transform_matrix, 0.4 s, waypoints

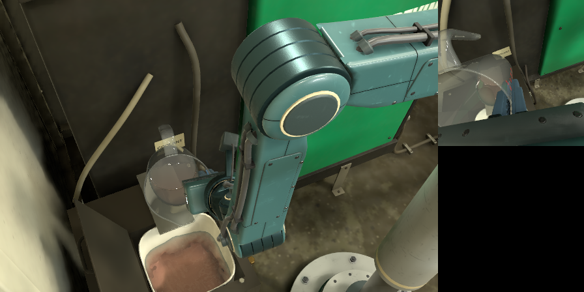R 414 81 127, 47 -56 -68, -79 -61 -4, 5. Camera 246 486 821, 20 -56 -81, -93 -36 1
matrix: 0.392 -0.793 0.467 0.414 -0.558 -0.609 -0.565 0.081 0.732 -0.039 -0.680 0.127; gripper: 0.005

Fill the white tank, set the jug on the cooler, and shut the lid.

matrix: 0.387 -0.823 0.417 0.421 -0.623 -0.566 -0.540 0.083 0.680 -0.051 -0.731 0.130; gripper: 0.000
